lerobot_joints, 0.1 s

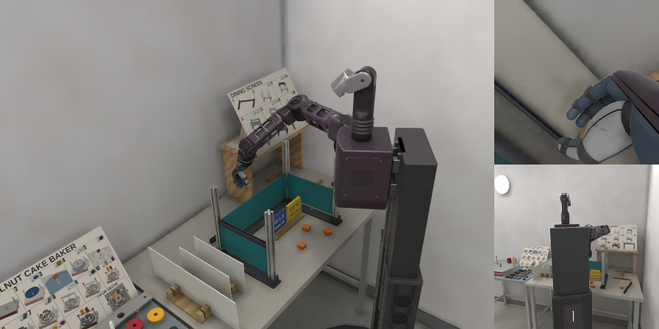R joints 95 56 -122 93 70 -56 75, 505 -302 182, -28 13 -95, 84 -44 -31, 20, tips 12 23 104, 18 56 105, 3 56 105, -10 56 102, -23 57 92. Torso joints 795. Base. Camera 139 1177 1157, 20 -85 -50, -98 -19 -7
{"j1.pos": 94.7, "j2.pos": 55.6, "j3.pos": -122.3, "j4.pos": 93.1, "j5.pos": 69.9, "j6.pos": -55.9, "j7.pos": 74.8, "grip.pos": 25, "thumb_x.pos": 12.4, "thumb_y.pos": 23.3, "thumb_z.pos": 104.1, "index_x.pos": 17.8, "index_y.pos": 56.1, "index_z.pos": 105.5, "middle_x.pos": 3.5, "middle_y.pos": 56.4, "middle_z.pos": 105.0, "ring_x.pos": -10.4, "ring_y.pos": 56.4, "ring_z.pos": 102.5, "little_x.pos": -22.8, "little_y.pos": 57.5, "little_z.pos": 91.8, "t1.pos": 794.5, "forward.pos": 0.0, "left.pos": 0.0, "turn_left.pos": 0.0}

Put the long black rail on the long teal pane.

{"j1.pos": 87.0, "j2.pos": 52.1, "j3.pos": -123.0, "j4.pos": 85.8, "j5.pos": 64.6, "j6.pos": -47.7, "j7.pos": 79.5, "grip.pos": 26, "thumb_x.pos": 12.4, "thumb_y.pos": 22.9, "thumb_z.pos": 104.2, "index_x.pos": 17.6, "index_y.pos": 56.5, "index_z.pos": 105.4, "middle_x.pos": 3.5, "middle_y.pos": 56.7, "middle_z.pos": 105.0, "ring_x.pos": -10.4, "ring_y.pos": 56.8, "ring_z.pos": 102.5, "little_x.pos": -22.8, "little_y.pos": 58.4, "little_z.pos": 91.8, "t1.pos": 794.5, "forward.pos": 0.3, "left.pos": 0.1, "turn_left.pos": 0.0}
